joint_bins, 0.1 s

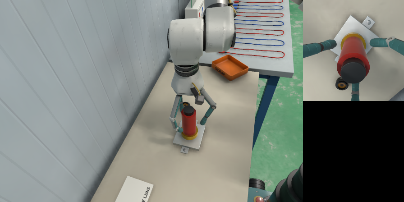R joints 121 32 -112 137 101 -69 95, 401 -38 84, 0 1 -100, 100 5 0, 68, tips 0 -41 199, 37 18 199, -32 23 199. Torso joints 313. Camera 308 371 614, 32 -63 -71, -94 -31 -15

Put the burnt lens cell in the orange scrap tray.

134 130 134 125 139 122 123 98 128 128 128 127 128 128 128 128 128 128
